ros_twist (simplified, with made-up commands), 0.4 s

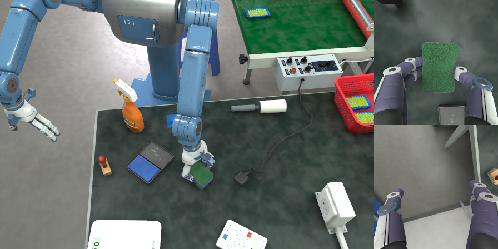R 659 -225 893, 0 0 -100, 0 100 0, 126, tips 0 -75 146, 12 74 147, -12 74 147. L 632 332 778, 8 20 -98, 83 -55 -4, 48, tips 0 37 146, 12 -28 147, -12 -28 147. Camera 1135 399 1776, -56 -12 -82, -21 98 0

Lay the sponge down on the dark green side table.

right_twist: {linear: {x: 0.000, y: 0.000, z: 0.000}, angular: {x: 0.00, y: 0.00, z: 0.00}}
right_gripper: {position: 0.126}
right_thumb: {thumb_x: 0.000, thumb_y: 0.000, thumb_z: 0.000}
right_index: {index_x: 0.000, index_y: 0.000, index_z: 0.000}
right_middle: {middle_x: 0.000, middle_y: 0.000, middle_z: 0.000}
left_twist: {linear: {x: 0.003, y: -0.003, z: -0.009}, angular: {x: -0.01, y: 0.01, z: 0.01}}
left_gripper: {position: 0.032}
left_thumb: {thumb_x: 0.000, thumb_y: -0.002, thumb_z: -0.001}
left_index: {index_x: 0.000, index_y: 0.004, index_z: -0.001}
left_middle: {middle_x: 0.000, middle_y: 0.004, middle_z: -0.002}
